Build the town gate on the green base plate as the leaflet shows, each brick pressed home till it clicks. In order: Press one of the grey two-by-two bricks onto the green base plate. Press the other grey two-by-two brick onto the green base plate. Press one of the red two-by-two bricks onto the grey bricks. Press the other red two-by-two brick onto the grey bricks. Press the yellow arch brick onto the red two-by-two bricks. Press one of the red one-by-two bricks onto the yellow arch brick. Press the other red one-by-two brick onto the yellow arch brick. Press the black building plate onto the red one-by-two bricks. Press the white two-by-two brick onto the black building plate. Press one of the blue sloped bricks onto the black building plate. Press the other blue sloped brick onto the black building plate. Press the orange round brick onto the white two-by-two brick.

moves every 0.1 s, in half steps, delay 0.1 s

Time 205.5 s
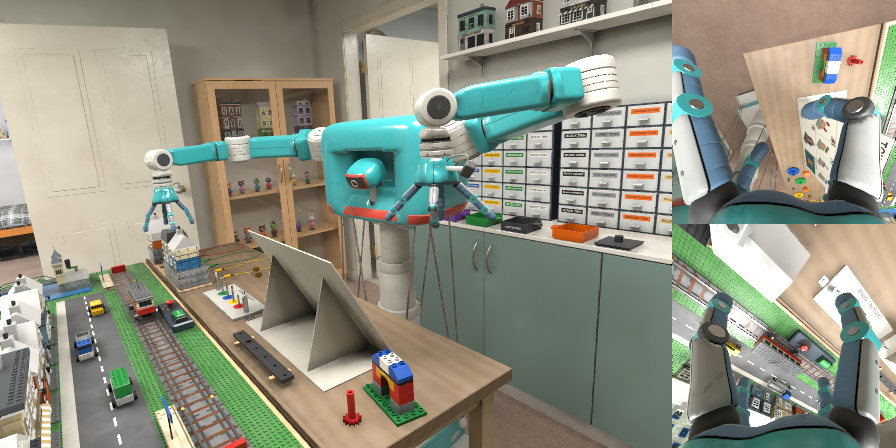C512 R355564587500600500551500414126t500427623i573500623m500573623r427500623e410507634 L546547446500600500464500407054t500533614i596500608m500466614r404500609e618489451

hold
R502496504500500500500
hold
hold
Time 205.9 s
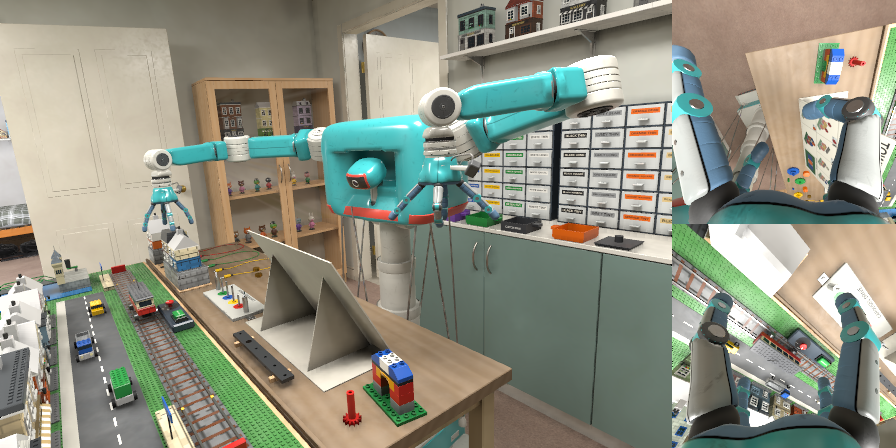C512 R355564585500600500552500415126t500427623i573500623m500573623r427500623e410507633 L548547446500600500465500406054t500533614i596500608m500466614r404500609e620489452

hold
R502496504
hold
hold
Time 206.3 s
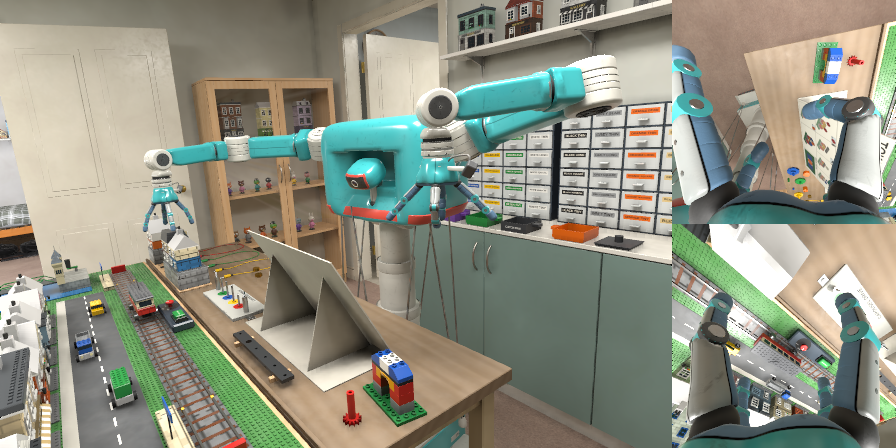C512 R356564586500600500551500414126t500427623i573500623m500573623r427500623e410507634 L547547446500600500465500406054t500533614i596500608m500466614r404500609e619489451

hold
R516506498t500503500i496500500m500497500r504500500 B500500500
R534514496t500512500i488500500m500488500r512500500
R550522490500498500500t500512500i488500500m500488500r512500500
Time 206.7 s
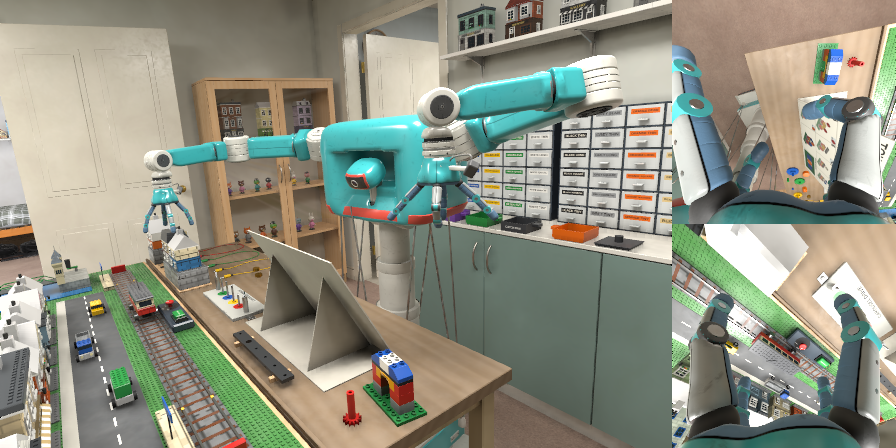C512 R357565581500600499553500415126t500430623i570500623m500570623r430500623e409508633 L549547445500600499467500406054t500533614i596500608m500466614r404500609e619489451

R563530506t500510500i489500500m500489500r511500500 L494498501500502500500
R578534513t500506500i489500500m500489500r511500500
R582538506498498499500t500505500i488500500m500489500r511500500 L502496504
R579542504499496497500t500505500i489500500m500489500r511500500 L503498499500498500500
